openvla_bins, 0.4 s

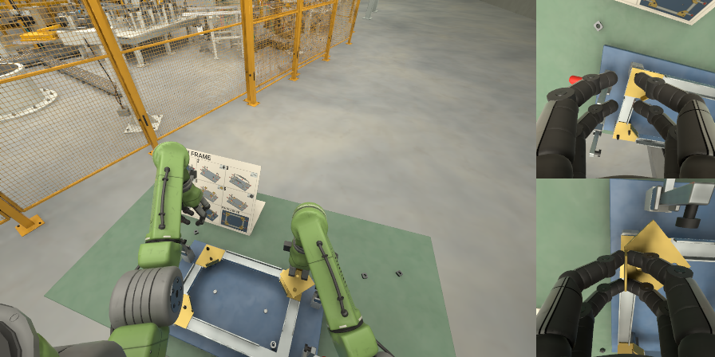R 95 278 679, 1 71 71, -25 69 -68, 0, tips 19 -5 145, 18 7 146, -18 5 146, -18 -7 146. L -243 128 722, 0 72 70, 99 8 -8, 17, tips 18 17 146, 18 -17 146, -18 -16 146, -18 17 146. Base. Camera 1674, 0 -71 -70

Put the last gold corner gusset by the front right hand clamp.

84 173 71 128 67 67 1 128 128 128 128 128 128 128 128 128 128 128 128 128 128 128 128 128 128 35 128 128 128 128 128 128 128 128 128 128 128 128 128 128 128
